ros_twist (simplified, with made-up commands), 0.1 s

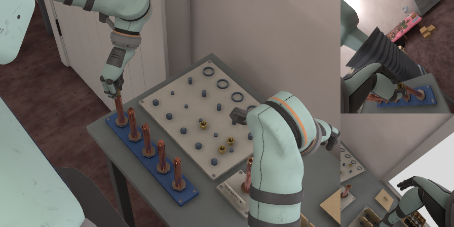R 449 -130 269, 0 0 -100, 100 0 0, 81, tips 13 -10 103, 18 89 104, 3 90 105. L 347 312 117, 0 -1 -100, 88 48 0, 6, tips 13 -25 104, 13 -50 105, 6 -38 53. Base. Camera 2 -404 998, 35 52 -78, 79 -61 -4

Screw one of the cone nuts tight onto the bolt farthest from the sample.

right_twist: {linear: {x: -0.003, y: -0.001, z: 0.001}, angular: {x: 0.00, y: 0.00, z: 0.00}}
right_gripper: {position: 0.081}
right_thumb: {thumb_x: 0.000, thumb_y: 0.000, thumb_z: 0.000}
right_index: {index_x: 0.000, index_y: 0.000, index_z: 0.000}
right_middle: {middle_x: 0.000, middle_y: 0.000, middle_z: 0.000}
left_twist: {linear: {x: 0.003, y: -0.001, z: -0.009}, angular: {x: 0.00, y: 0.00, z: -2.08}}
left_gripper: {position: 0.000}
left_thumb: {thumb_x: 0.000, thumb_y: 0.000, thumb_z: 0.000}
left_index: {index_x: 0.000, index_y: 0.000, index_z: 0.000}
left_middle: {middle_x: 0.000, middle_y: 0.000, middle_z: 0.000}
cmd_vel: {linear: {x: 0.000, y: 0.000}, angular: {z: 0.00}}
